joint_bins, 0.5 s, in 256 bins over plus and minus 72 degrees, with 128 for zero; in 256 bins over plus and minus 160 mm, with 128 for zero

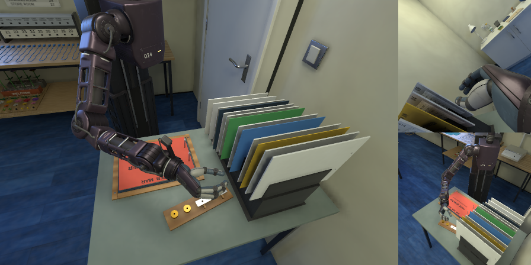R joints 17 38 -13 89 43 -11 92, 623 -265 256, 69 73 2, 72 -68 -11, 13, tips 12 26 104, 18 53 105, 4 52 105, -11 53 102, -23 55 91. Torso joints 739. Base. Camera 703 -518 660, -39 61 -70, 81 59 6

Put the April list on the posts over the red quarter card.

135 114 127 117 118 135 120 42 128 128 128 128 128 128 128 128 128 128 128 128 128 128 128 128 128 128 128
